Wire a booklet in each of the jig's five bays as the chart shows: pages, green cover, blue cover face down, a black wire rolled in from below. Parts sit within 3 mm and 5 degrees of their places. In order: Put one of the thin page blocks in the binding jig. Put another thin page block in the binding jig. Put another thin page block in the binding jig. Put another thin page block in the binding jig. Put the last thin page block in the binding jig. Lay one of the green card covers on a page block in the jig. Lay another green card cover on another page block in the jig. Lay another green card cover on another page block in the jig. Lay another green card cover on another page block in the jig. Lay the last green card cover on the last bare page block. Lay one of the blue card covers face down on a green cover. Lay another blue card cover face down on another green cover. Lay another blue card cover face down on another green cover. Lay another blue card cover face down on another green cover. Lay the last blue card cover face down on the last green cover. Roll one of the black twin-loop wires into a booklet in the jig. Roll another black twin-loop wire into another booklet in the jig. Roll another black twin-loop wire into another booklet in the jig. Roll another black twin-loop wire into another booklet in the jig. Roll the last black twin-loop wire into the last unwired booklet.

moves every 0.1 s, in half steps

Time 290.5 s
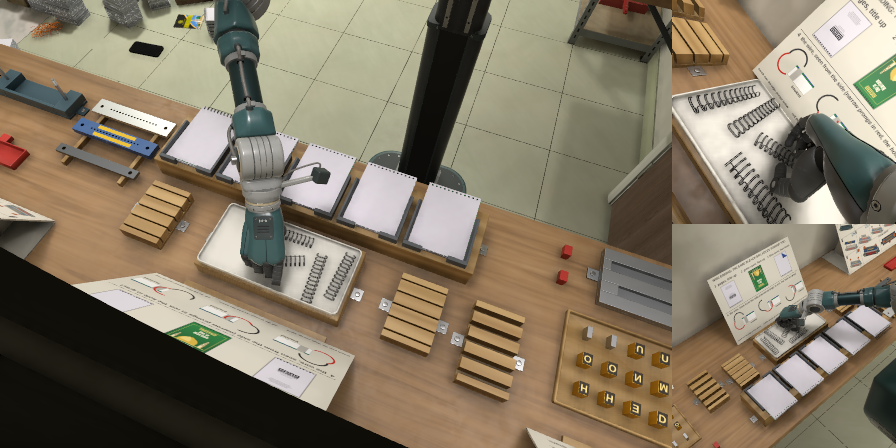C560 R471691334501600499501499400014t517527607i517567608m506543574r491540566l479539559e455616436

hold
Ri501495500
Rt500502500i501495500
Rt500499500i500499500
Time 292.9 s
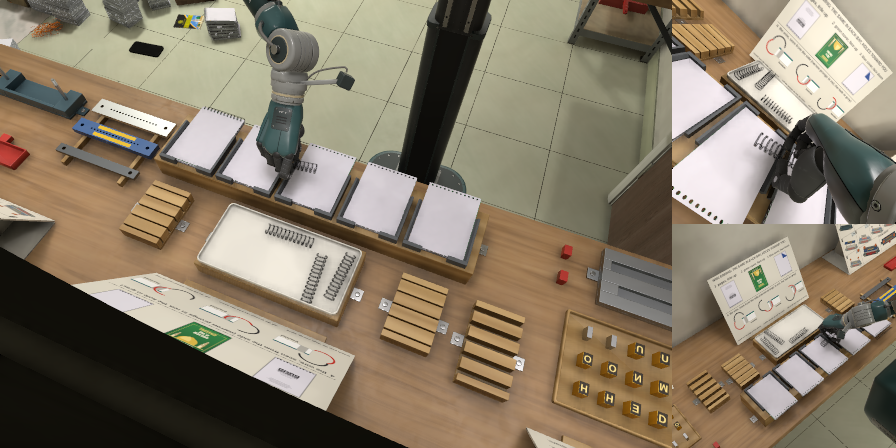C560 R476676381500600498474498403007t517531606i518561608m506544569r491541561l478540555e442606475

R517512608502518501500e497472567
R518516597503516499500e498472555
R513516570501512498500e502480538
R508514544500508500500
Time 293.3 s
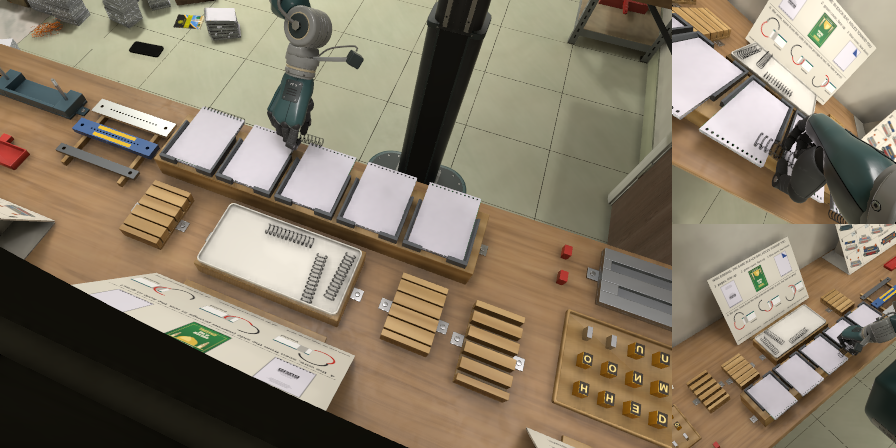C560 R479680402500600498462498408007t517531606i518561608m506544569r491541561l478540555e442601487

R506508520
hold
hold
hold
R504504502
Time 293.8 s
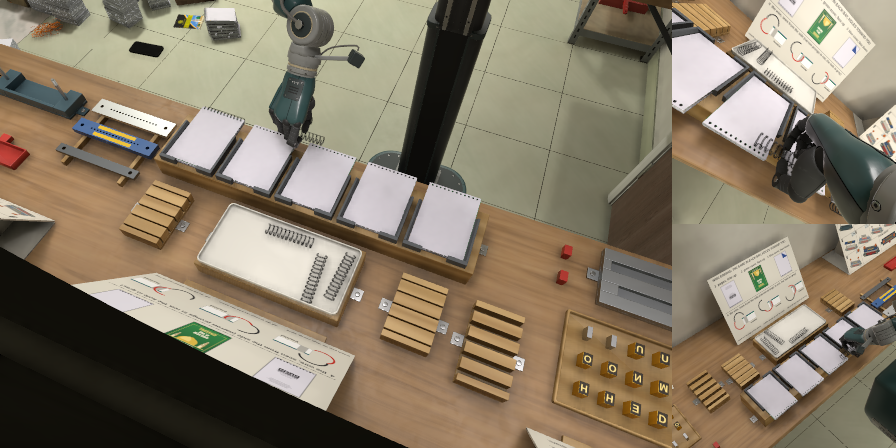C560 R479681404500600499461499408007t517531606i518561608m506544569r491541561l478540555e442601488

R504510502500502500500
R505518503
R505522503500502500500
R504518502
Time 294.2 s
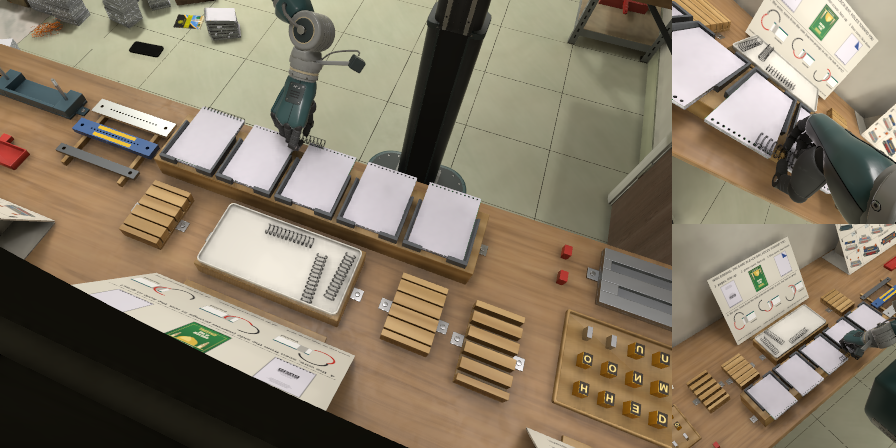C560 R479684404500600499460499408007t517531606i518561608m506544569r491541561l478540555e442603487

R502510501t501501499
Rt501500500i500499500
Rt500499500i500501500
Rt499498500
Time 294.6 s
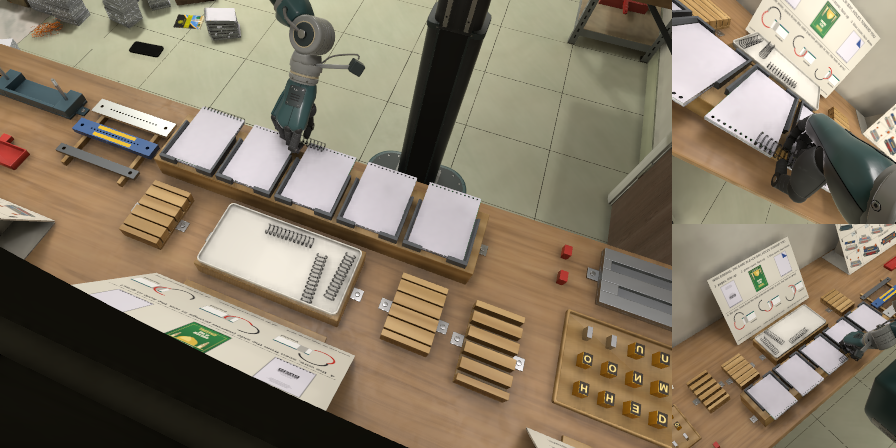C560 R479686404500600499460499408007t518531606i518562608m506544569r491541561l478540555e442604487

Rt499498500i500502500
Rt499497500i499503500
Rt499496500i499506500m500500501r500500501l500500501
Rt500497500m500500503r500500502l500499502
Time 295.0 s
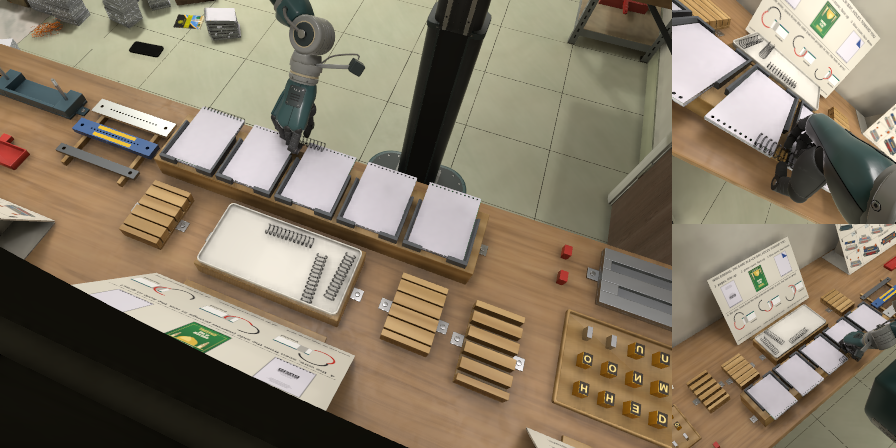C560 R479686404500600499460499408013t517527606i517566608m506544569r491541561l478540555e442604487

Rm500499504l501499503
Rm500500504r500500502
Rr499500502l500500502
R503492499l500500502
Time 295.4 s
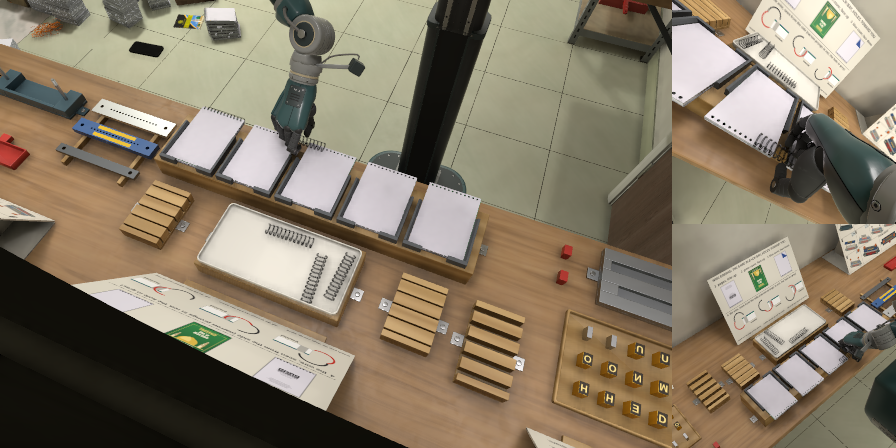C560 R479686404500600499460499408016t517526606i517569608m506544573r491541564l479539558e442604487

R504484502497498501500m500500501r500500502
R504472506491490500500
R505464509484478501500t500502500i500498500
R505466513472464502500t500503499i500497499m500500499r500500499l500500499
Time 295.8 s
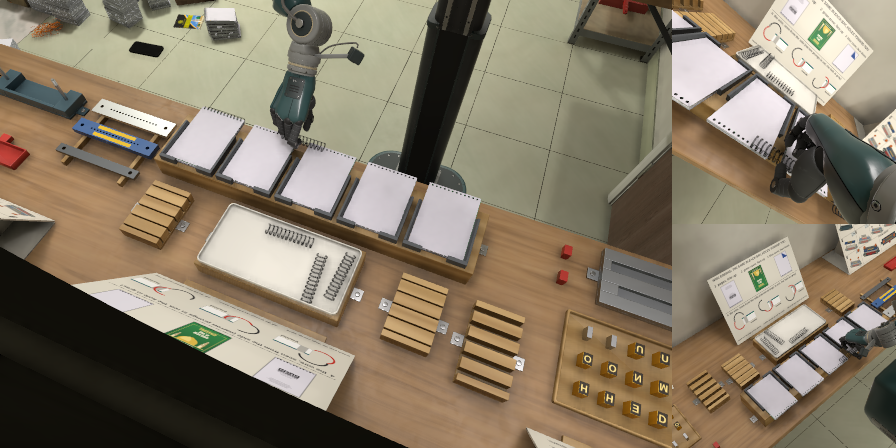C560 R480680405500600492468493406016t517526606i517568608m506544574r490541566l479539559e442599491

R507476514465454503500t500502500i500498500m499500500r500499500l501500500
R507486517466456506500t500501499i500498499m500500499l500500499
R507492514472462509500t500499500i500500501m500500501l500500501
R506494510473466509500t500499500
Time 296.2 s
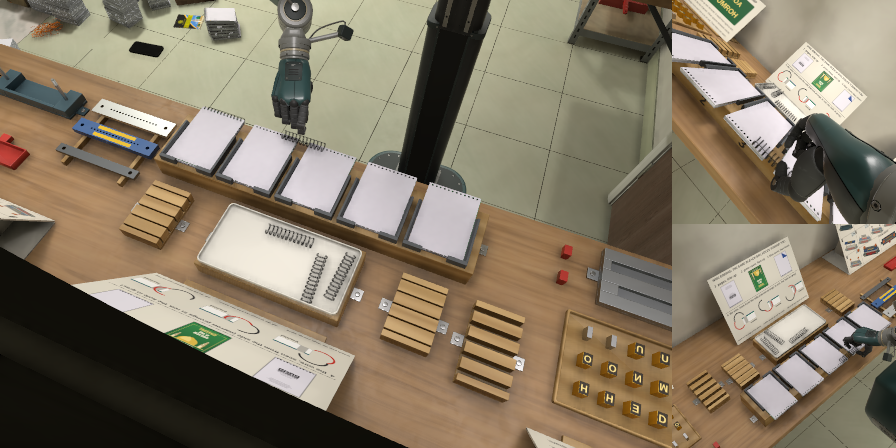C560 R480676407501595469499469405012t517528606i517566607m506544573r490540566l479539559e443590500

R505494507475468510500
R507496508473468516500
R507496508471468519500i500500499
R509496509467464522500
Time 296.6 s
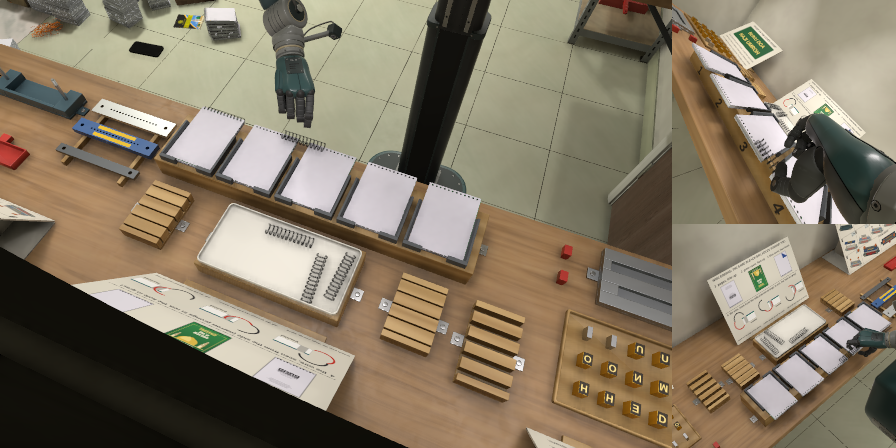C560 R481675408500588452525453415013t517527606i517567608m506544574r490540566l479539560e443588501

R510496511465460532500
R512498512460458541500
R512500512461460550500
R511502510464464556500
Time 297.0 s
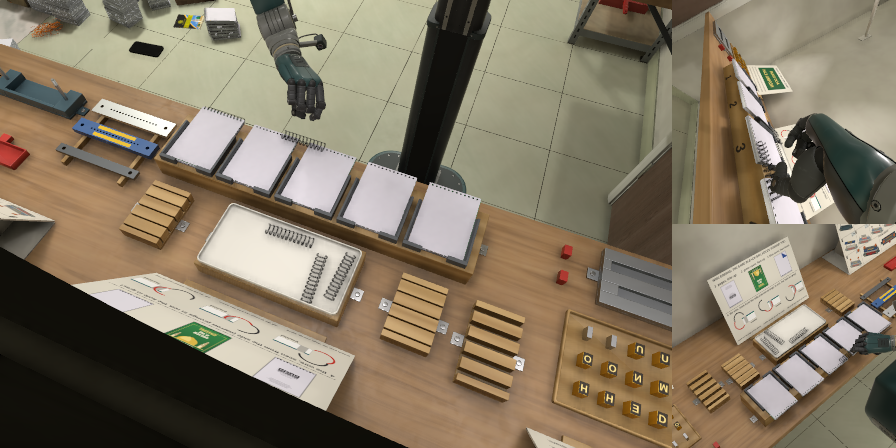C560 R482675410494570429562447442013t517527606i517567607m506544574r490540566l479539560e443590501

R509502509469468560500
R509504509472472564500
R508506506474478568500
R509506504480482570500
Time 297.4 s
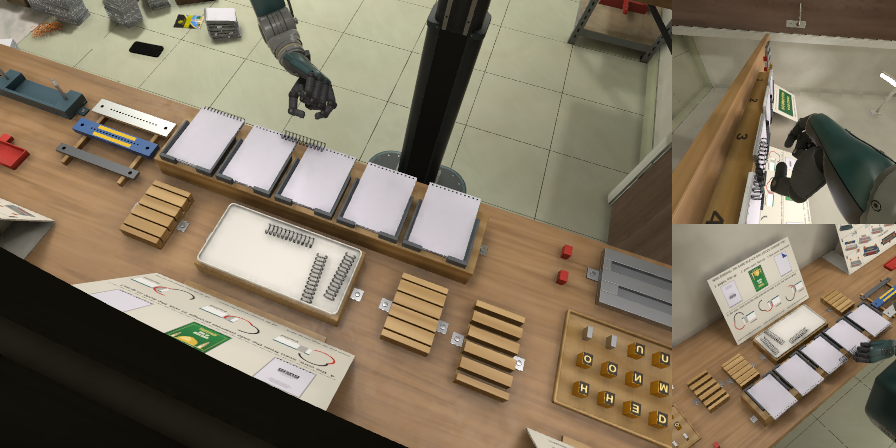C560 R483675411482548414591476468013t517527606i517567607m506544574r490540566l479539560e443591501

R507506503483486572500
R506506505485490573500
R505506503488494572500
R505508503491496569500
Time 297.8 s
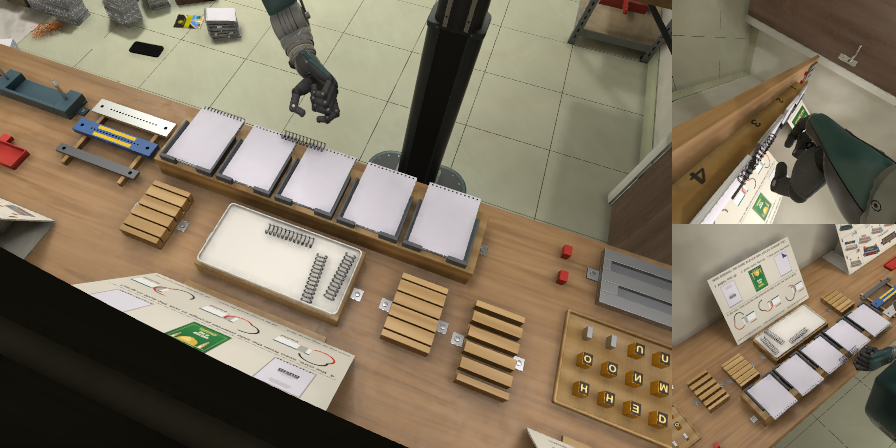C560 R483676411470525408594523476013t517527606i517567607m506544574r490540566l479539560e444592502

R505508503492498567500
R504508500493500565500
R503508499497502567500e502532486
R504510497497504572500e505544485
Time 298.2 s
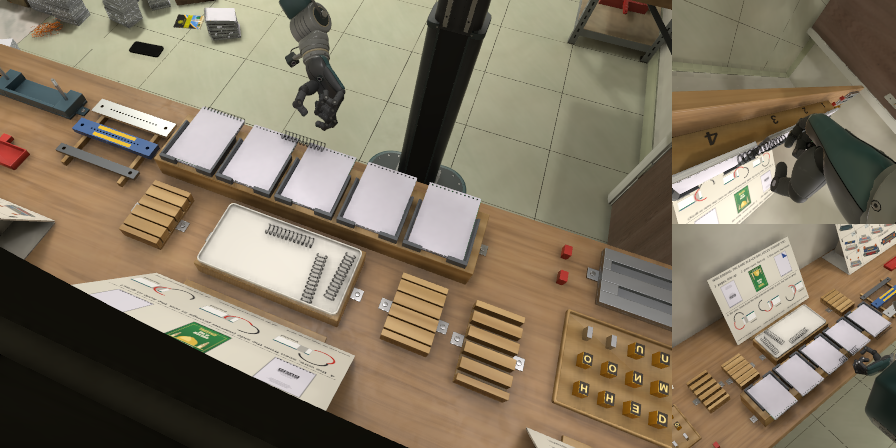C560 R483677412463505407572564474013t517527606i517567607m506544574r490540566l479539560e444599500

R502512496497506576500
R503516499499508577500
R502518496499510577500
R500520491498512574500
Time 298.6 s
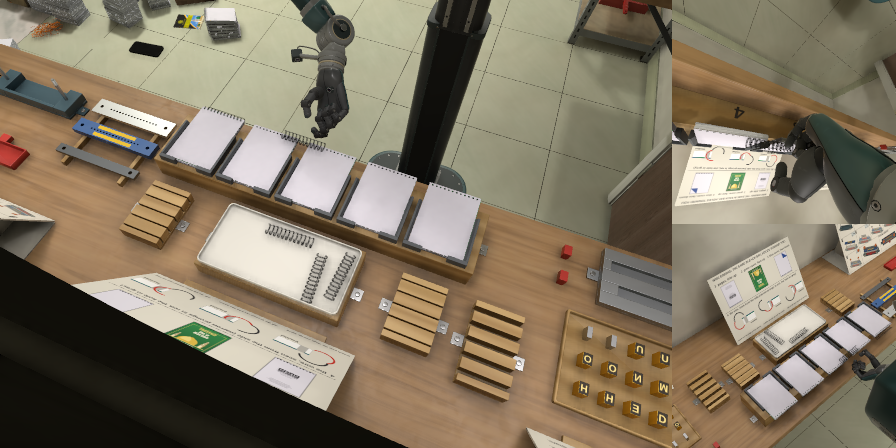C560 R483679411462481410525592470013t517527606i517567607m506544574r490540566l479539560e448614497

R499520488498512564500
R499516488498510546500
R499512493499506526500
R499506497499502511500
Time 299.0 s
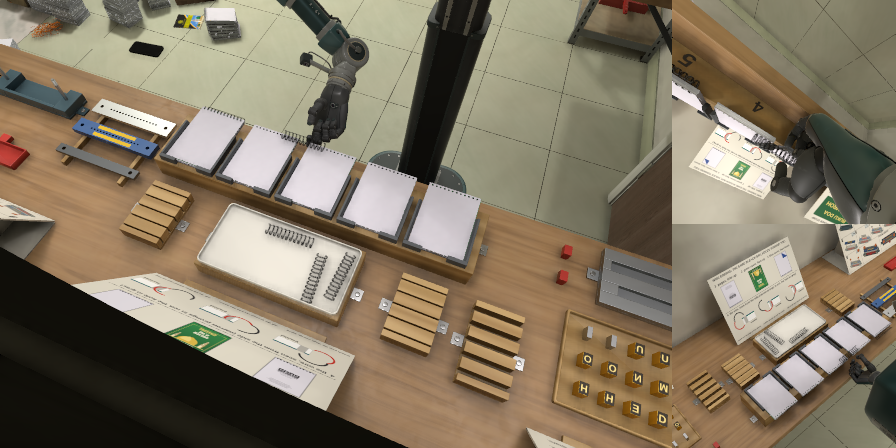C560 R483683409465466413490594468013t517527606i517567607m506544574r490540566l479539560e454626494

hold
hold
R500500496
R499500488501502503500
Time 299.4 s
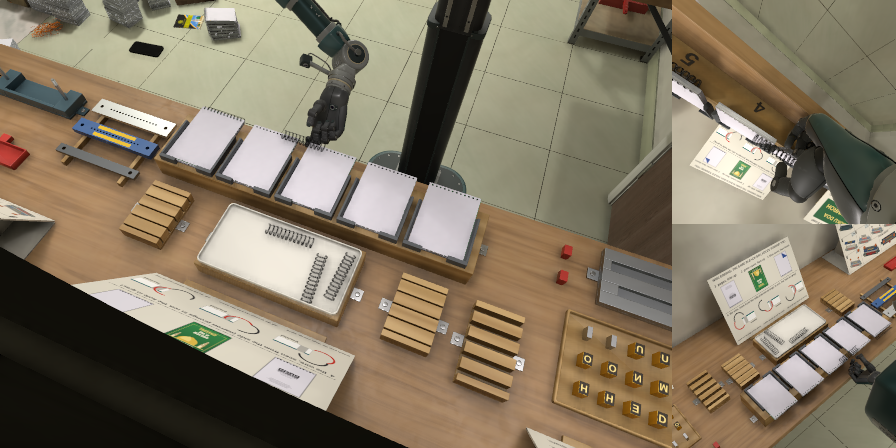C560 R482683408465466413489594468013t517527606i517567607m506544574r490540566l479539560e454626494

R495502482
R493502477
R494500480499500502500
R497500488
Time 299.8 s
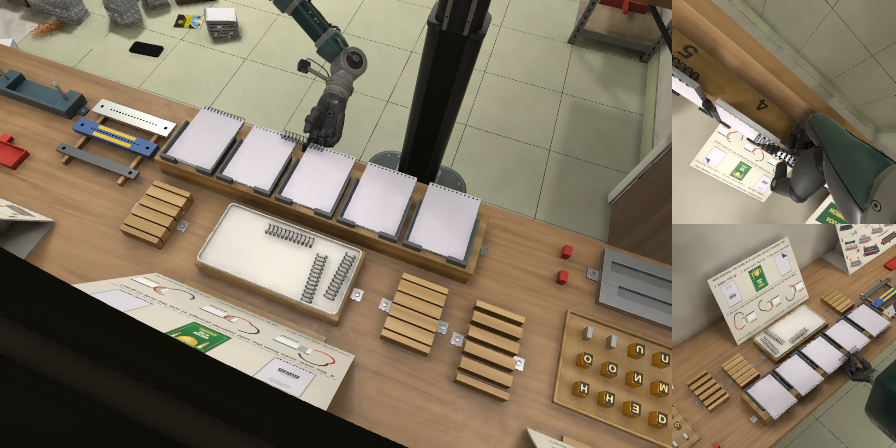C560 R480683404465465413487594468013t517527606i517567607m506544574r490540566l479539560e455628492

R500500496
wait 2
Rt500502500i500498500
Rt500505500i500495500
hold
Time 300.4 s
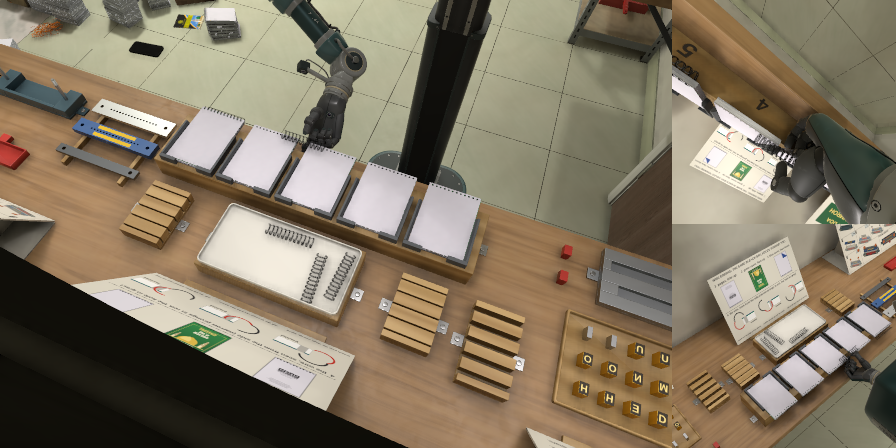C560 R480683403465465413487594468012t517528606i517566608m506544574r490540566l479539560e455628492

Ri500495500
Ri500495500
Rt500501500i500495500
Rt501502500i501495500
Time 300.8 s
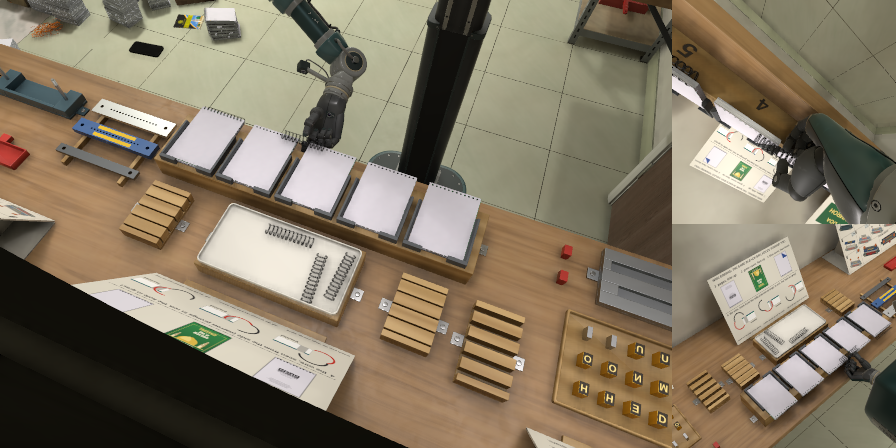C560 R480683403465465413487594468004t517532606i518559608m506544574r490540566l479539560e455628492

Rt501503500i501495500
Rt501500500i500499500
Rt500501499i500498498m500500498r500501499l500500499
Rm500500497r500500498l500500497
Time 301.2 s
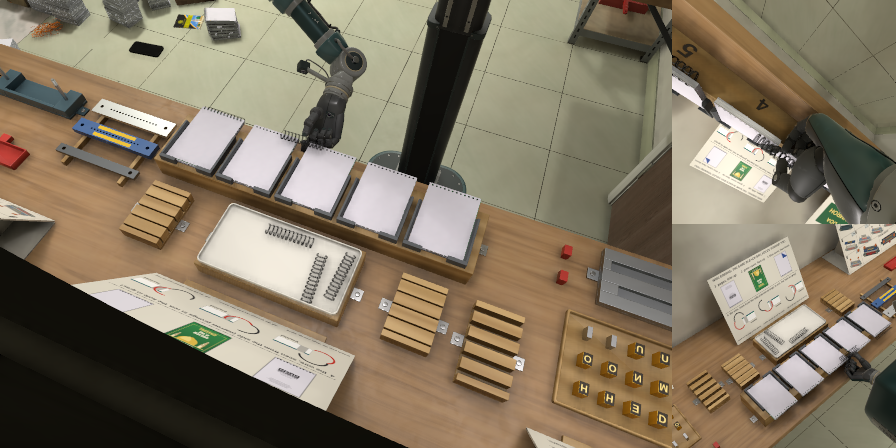C560 R480683403465465413487594468003t518532607i518557608m506544574r490540566l479539560e455628492

R502494501t500503499i501497499m500500497r500500497e494494495
R503488504m500500497r500500497
R501480507504500497500m500500497l501501498
R498476514511500496500i500497498r500501498
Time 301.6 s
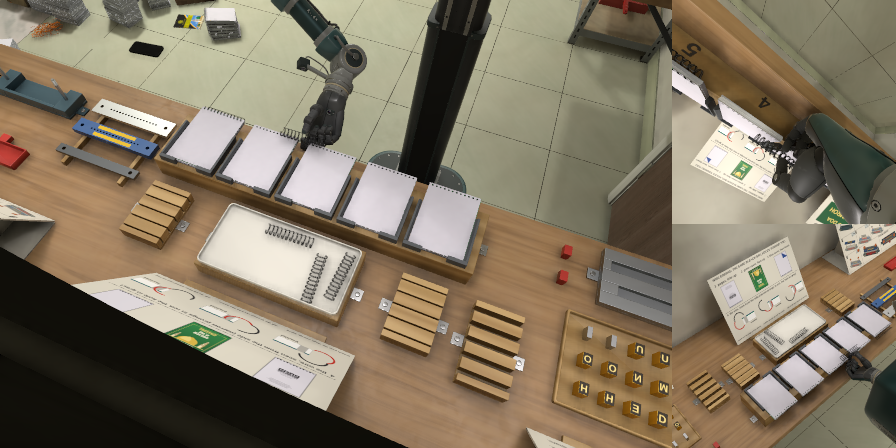C560 R480681404464467413487594469003t518533607i519557609m506544570r490540562l479539557e453626492

R482478518527500491500
R466486519543500485500
R457490521552500480500
R453492520555500478500
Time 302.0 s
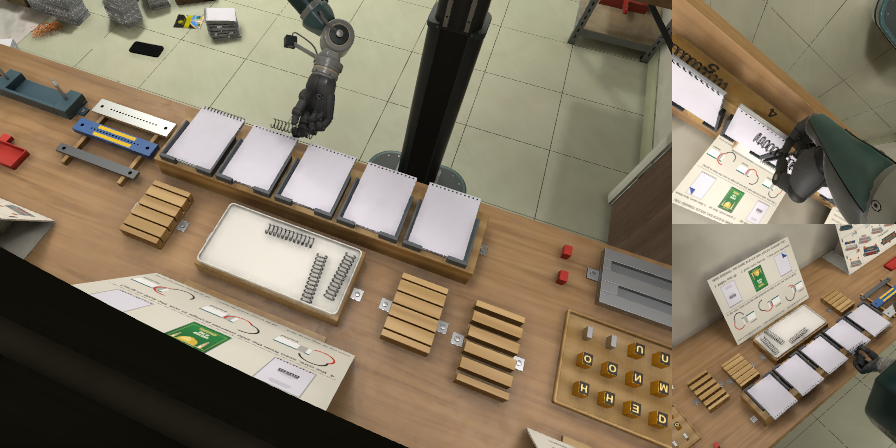C560 R475679408463491408496600492003t518533607i518557608m506544569r491541561l479540556e446610495

R460494519552500480500
R468494516544500483500
R479496512530500488500
R486498507519502493500
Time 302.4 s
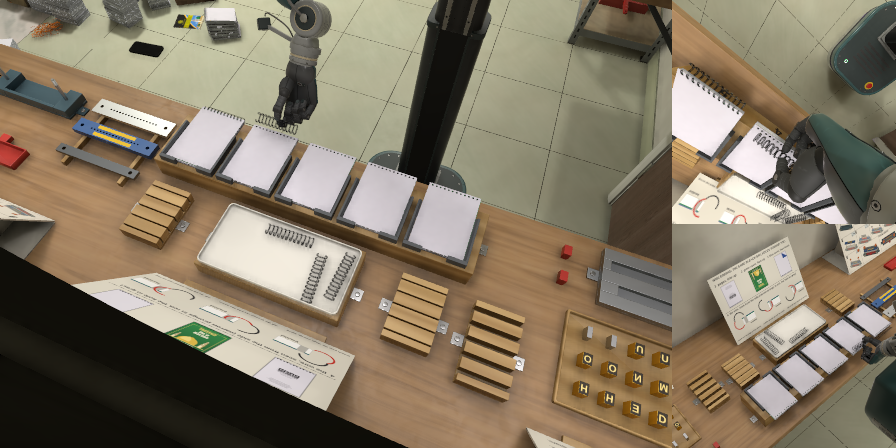C560 R466679412464530411510595528003t518533607i518557608m506544569r491541561l479540556e443596497

R494500504511502496500
R499500502
R504500502500500500500
R504500502
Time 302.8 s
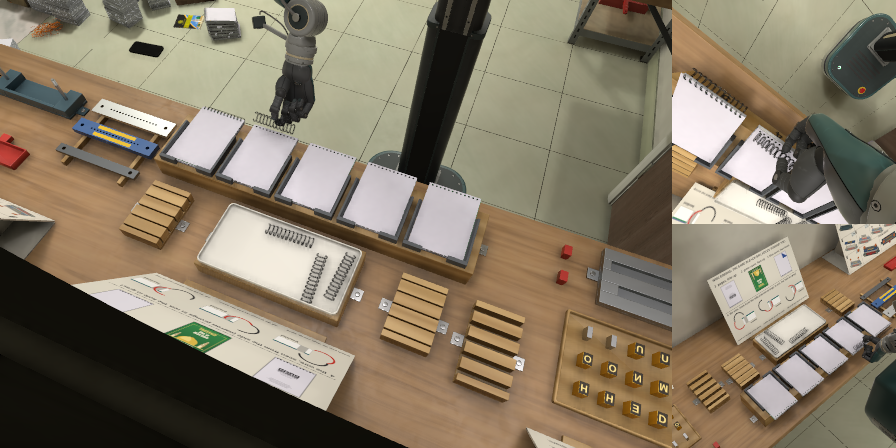C560 R465679412464534413512594532003t518533607i518557608m506544569r491541561l479540556e443594497

hold
hold
R505506504501498503500
R508512511503496504500
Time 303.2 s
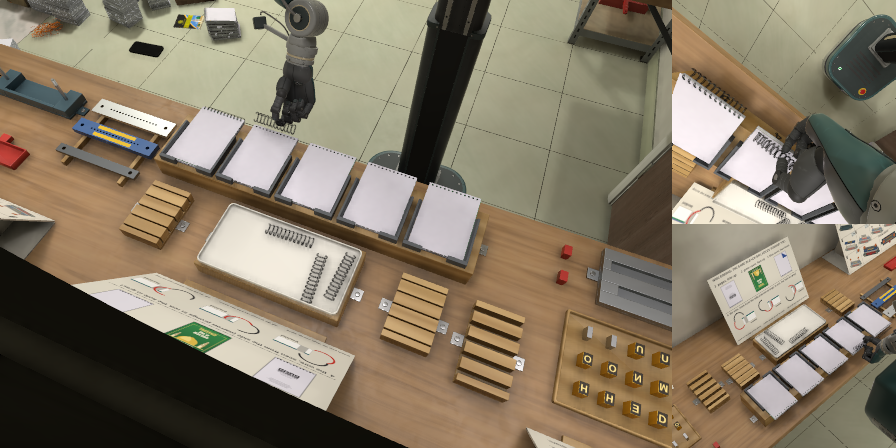C560 R466680413465534413511594533003t518533607i518557608m506544569r491541561l479540556e443595497

R510524516505494504500
R511532519505492507500
R509534513506494505500
R506532505506496501500t499502498m500500499l500500499
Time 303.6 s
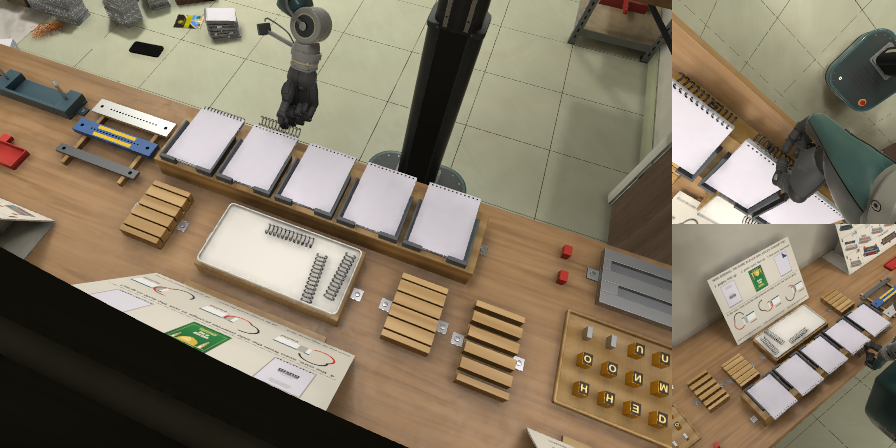C560 R467686416468536413506593536003t518533607i518557608m506544569r491541561l479540556e443598496

R500522496
R499510488503500499500
R497500488
R498498490
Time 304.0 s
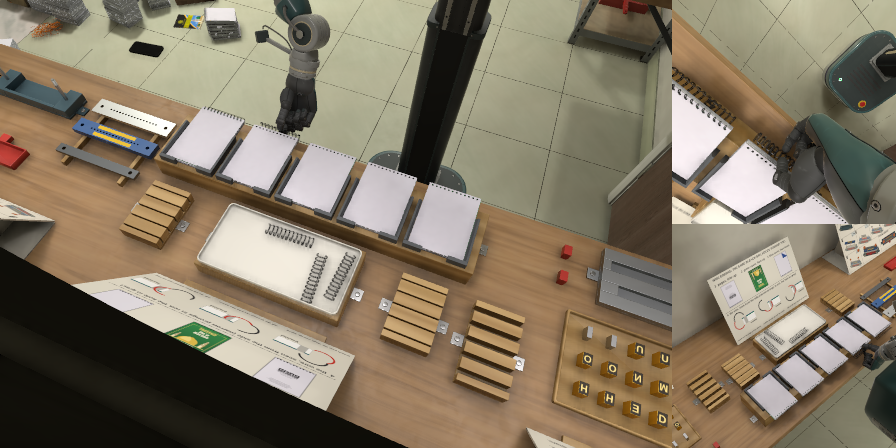C560 R466689413468539413507592539002t518534606i518558608m506544568r491541561l479540555e443601495

R500498496
hold
hold
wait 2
R502496501
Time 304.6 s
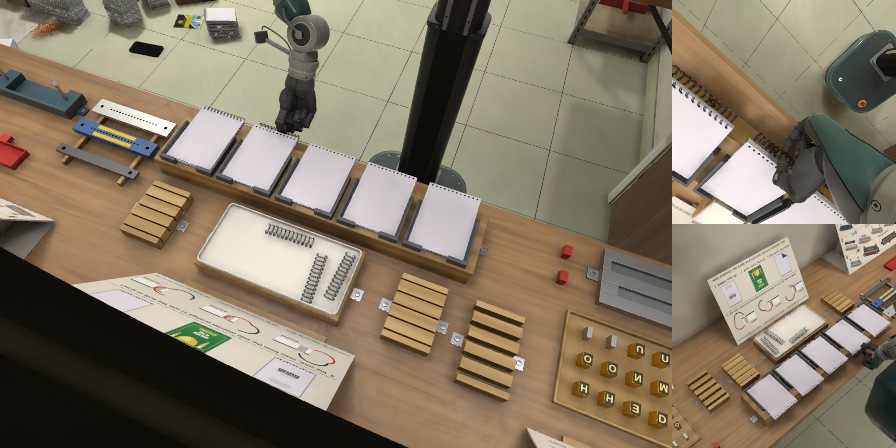C560 R466689413468539413507592539002t518534606i518558608m506544568r491541561l479540555e443601495

R503492499
R503488499497500501500
R502488501492500503500
R502492501483500507500
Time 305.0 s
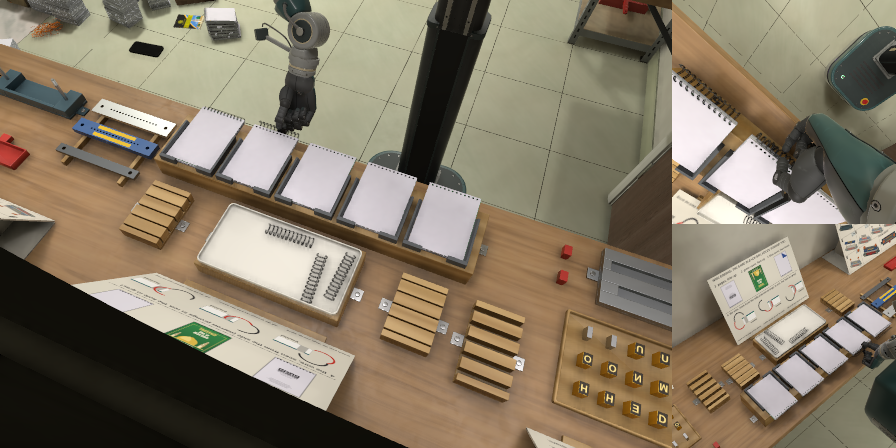C560 R466687413468536412506593536002t518534606i518558608m506544568r491541561l479540555e443600495

R502498501474500512500
R502502501467500513500
R502504501462500515500
R504506500459500516500
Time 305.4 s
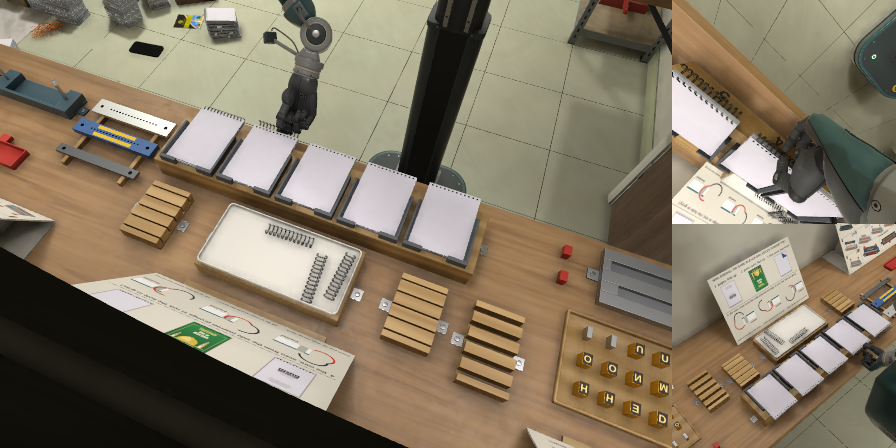C560 R466687413465508407495599510002t518534606i518558609m506544568r491541561l479540555e445604497

R504506500459500516500
R503504499462500515500
R503502499470500512500e512534493
R504502500478500509500
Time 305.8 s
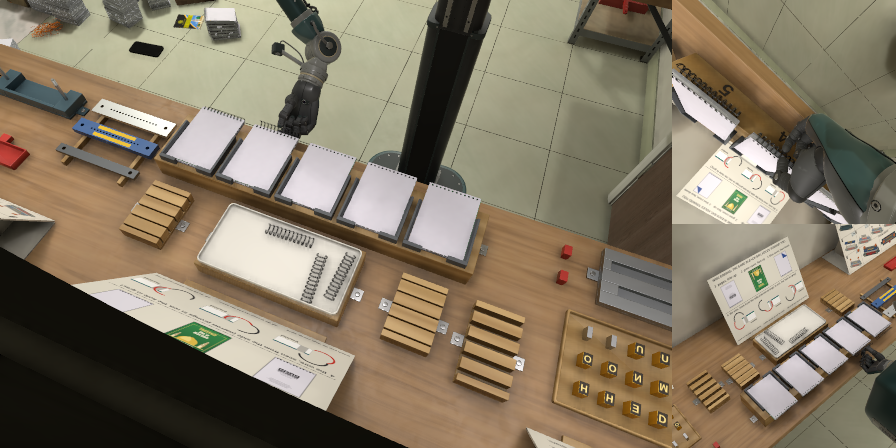C560 R466687413466483408486598487002t518534606i518558609m506544568r491541561l479540555e448613497

R504500497487500505500
hold
hold
hold
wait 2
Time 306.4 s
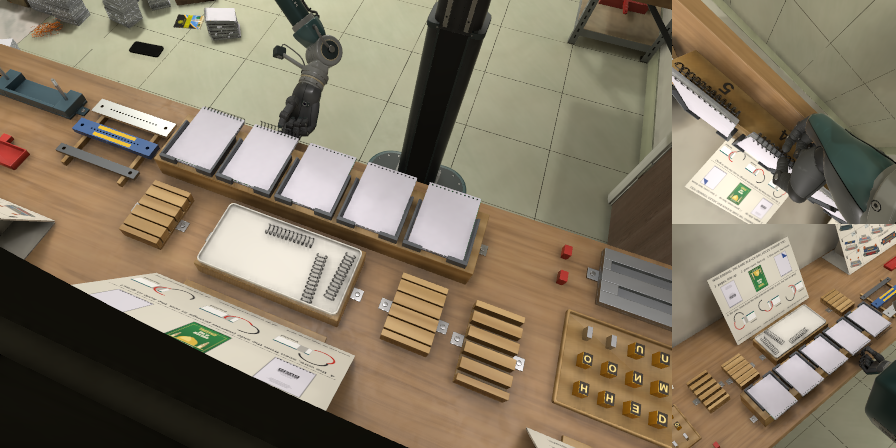C560 R466687413466477409484597482002t518534606i518558609m506544568r491541561l479540555e449615496

R501500498
hold
hold
R501498498500498500500t499501500
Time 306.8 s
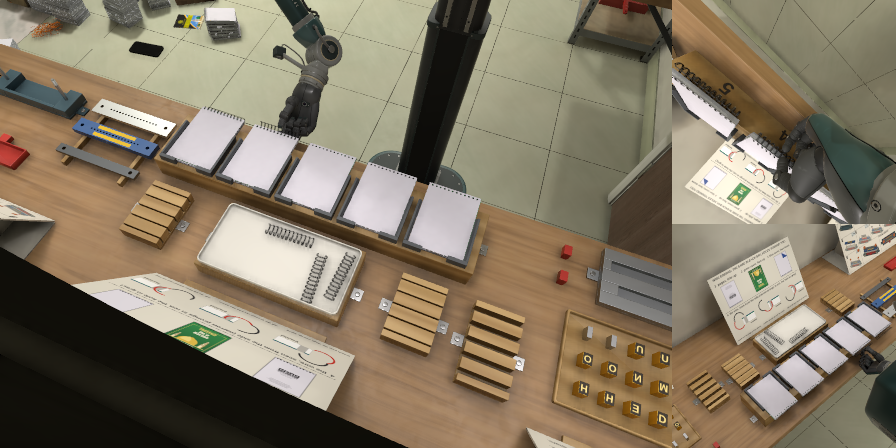C560 R466687413466477409484597482002t518534606i518558609m506544568r491541561l479540555e449615496

R500496500i500499500
R500494500500496496500t500499500i500501500
R500494500499492493500i500502500
R499492502500490491500t501497501i500502500
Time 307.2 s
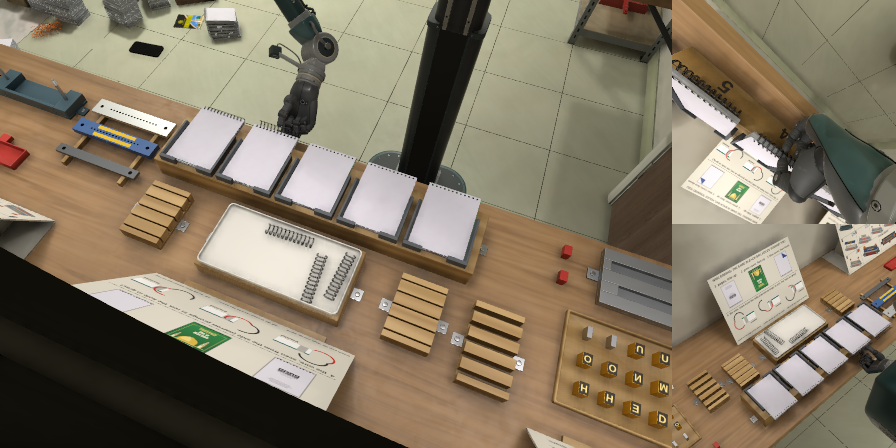C560 R466686412470478407489597481004t518533606i518560609m506544568r491541561l479540555e448613497

R499492502500490491500t500497500i499503500
R498494499501482494500t500494500i499507499m500500501r500500501l500500501
R498496495502474496500i499508499m500500503r500500502l500500502
R495496493503468499500t499498500i499507499m500500505l500499503
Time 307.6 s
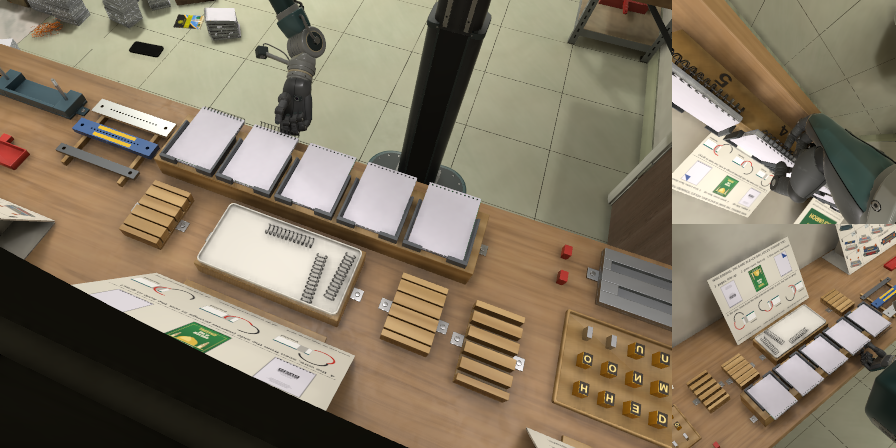C560 R465685412483480403496598481014t518527606i517567608m506544570r491541562l479540556e446607498

R495498493503464499500i500502499r499500502
R496500494503470499500i500499500m500500503r499500502l500499502
R498500495504480500500i500498500r500500502l500500502
R499500497506488501500r500500502
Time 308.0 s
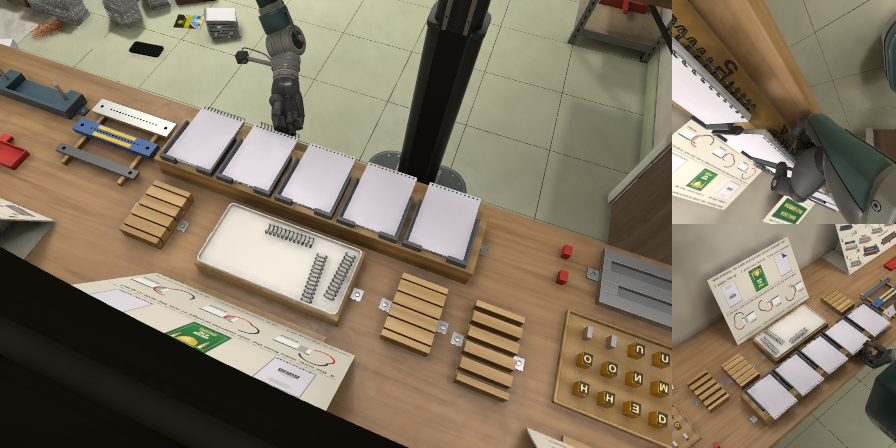C560 R465685410502483401500599483013t517528606i517568608m506544573r490541565l478539559e444601499

R501500498509496500500i500499500m500500501
R502504496517502501500
R504506497526506501500
R511504496529514500500
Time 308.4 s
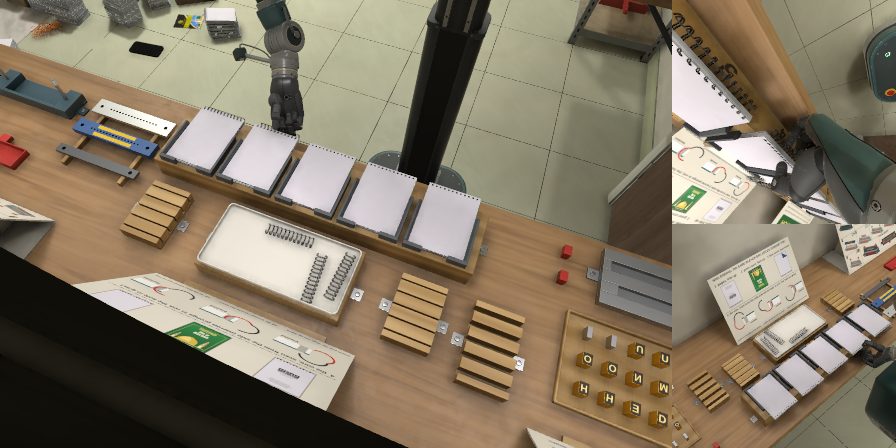C560 R465687410499498400499600498013t517528606i517567608m506543574r490541566l478539559e444598499

R520502496527522500500
R529502494521538499500
R535502492514552498500
R538502489508558497500
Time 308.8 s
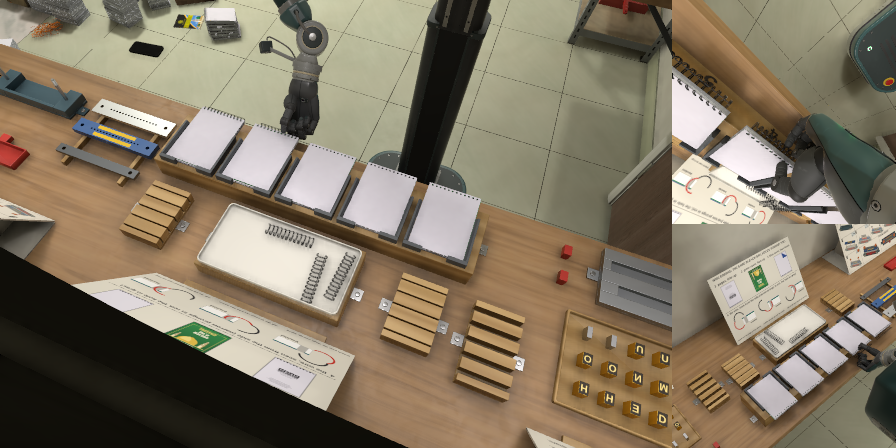C560 R469688409474510404502599510013t517528606i517567608m506543574r490541566l478539559e444604496

R536500486502558501500
R527498486493544505500
R513494486484528510500
R503492488479514512500
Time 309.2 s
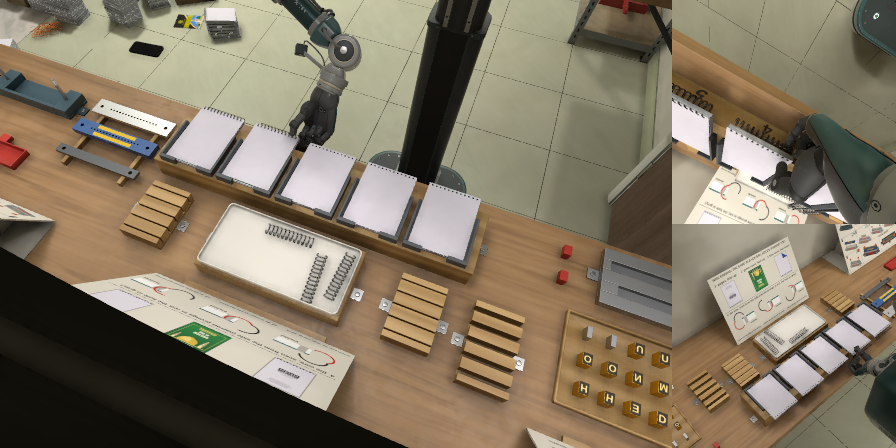C560 R473687406445505417502600505013t517528606i517567608m506543574r490541566l478539559e450621489

R503492495479504512500e510518494
R503494499484500510500
R500494496490500506500
R500498496
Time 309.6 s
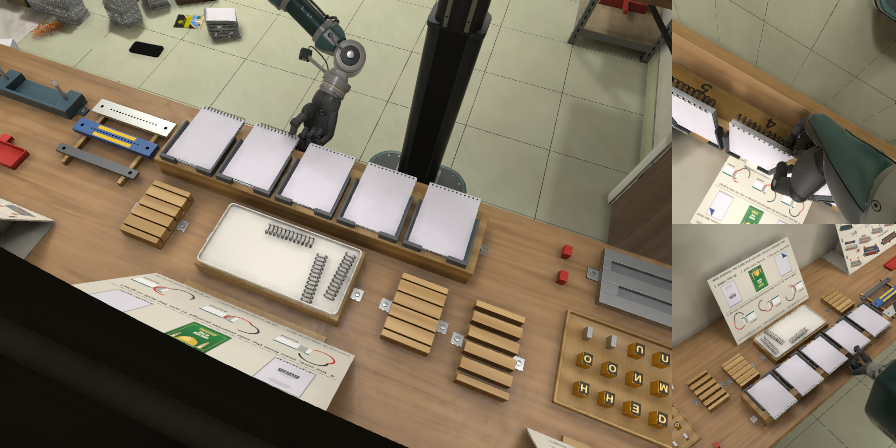C560 R473685405443491418495600493013t517528606i517567608m506543574r490541566l478539559e451624488

R500498496
R502498496503500499500
R501500498506500496500
R501502498512500493500
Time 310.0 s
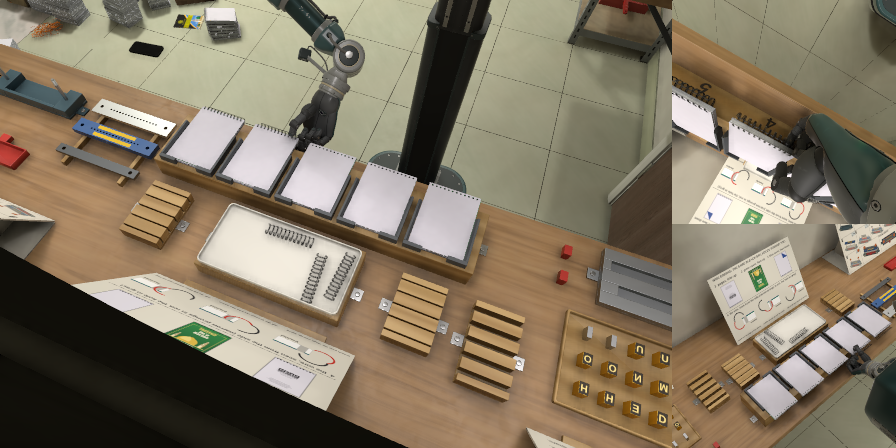C560 R473686404443495418497600496013t517528606i517567608m506543574r490541566l478539559e451624487

R501506498517500488500
R503508504519500487500
R504508511522500486500
R508504521525498485500
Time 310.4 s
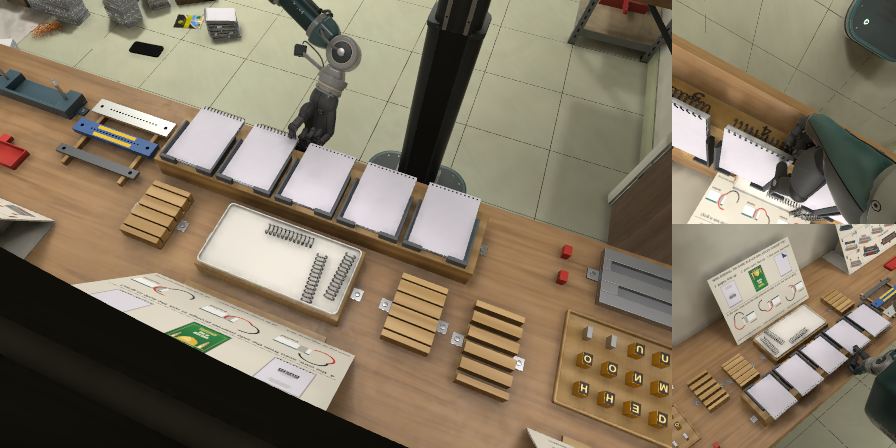C560 R473688406444514418507599512013t517528606i517567608m506543574r490541566l478539559e449620487

R510496529528498483500
R504488529538496476500
R493480519549492472500
R484474510552488470500
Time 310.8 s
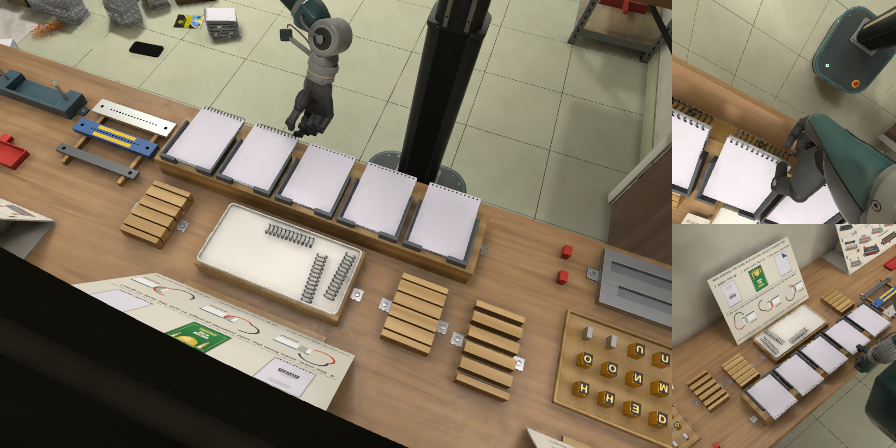C560 R473687411451542424521591537013t517528606i517567608m506543574r490541566l478539559e445610488

R477470502552486470500
R470474497553486472500
R467482491554484475500
R468492487549486477500
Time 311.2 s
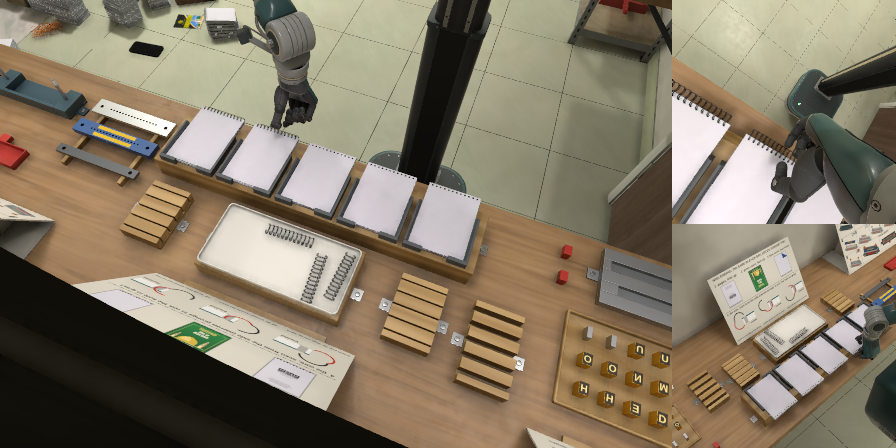C560 R467683411473580447533560573013t517528606i517567608m506543574r490541566l478539559e441602484

R474498485541488480500
R483504490528492487500
R494504495514498493500
R500504500505500498500
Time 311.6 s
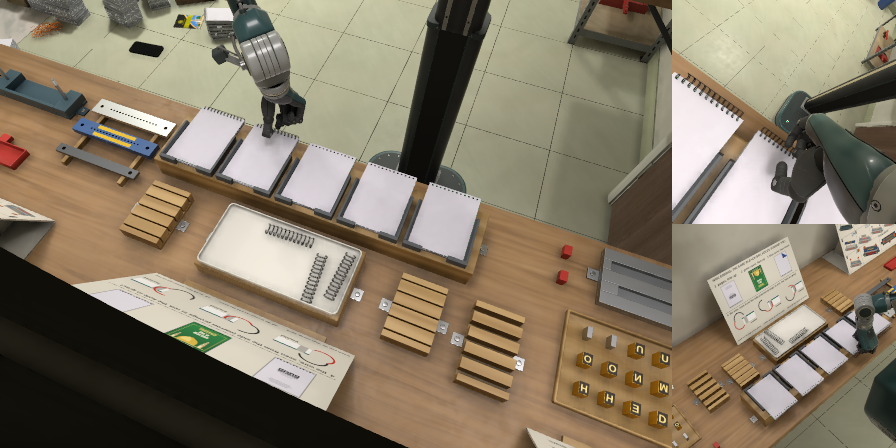C560 R464684409484590461534543584013t517528606i517567608m506543574r490541566l478539559e441604477

hold
hold
hold
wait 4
R504500502500502500500
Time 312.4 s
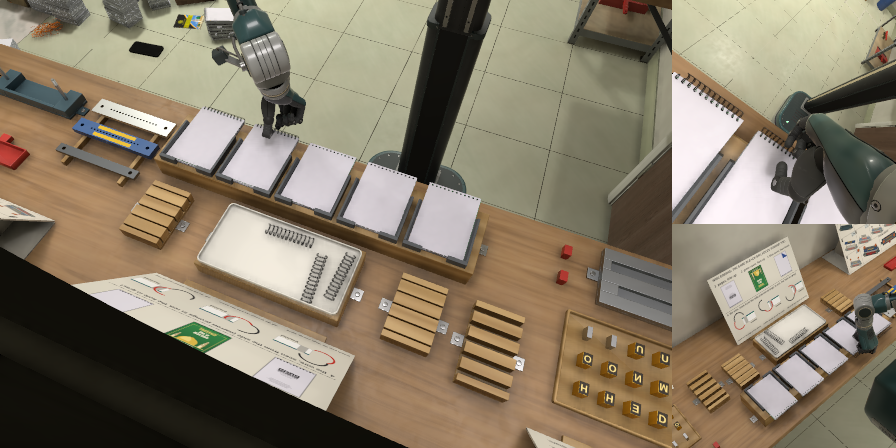C560 R464684410483591461534542584013t517528606i517567608m506543574r490541566l478539559e441604476

R505502503
R505504503498502499500
R505506503498502499500
R504504502
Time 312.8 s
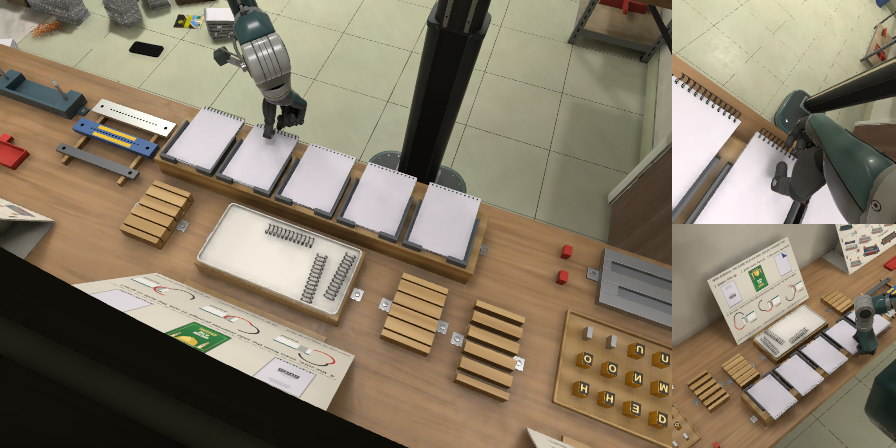C560 R465685410483590461535543583013t517528606i517567608m506543574r490541566l478539559e442605477

R502502501
R502498501
R502494501
R504492502
